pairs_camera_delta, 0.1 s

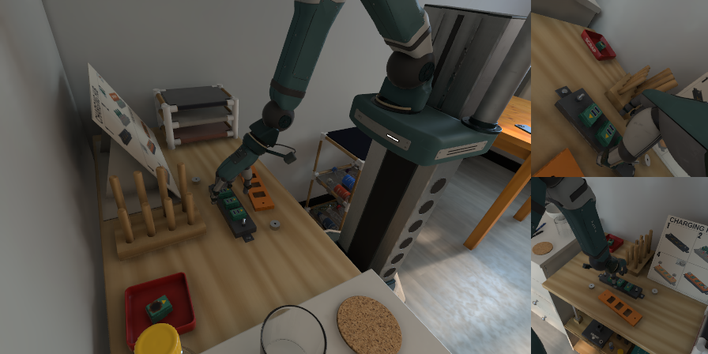R -91 46 724, -17 74 65, -83 25 -50, 53, tips 15 1 124, 15 94 125, 7 43 74. Camera 1298, 8 -81 -58

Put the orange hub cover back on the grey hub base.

position x=+16 y=-24 z=+12 rotation rx=-0.9 ry=+3.1 rz=+1.2 thumb thumb_x=-1 thumb_y=-1 thumb_z=+0 index index_x=+0 index_y=+0 index_z=+0 middle middle_x=+0 middle_y=+0 middle_z=+0
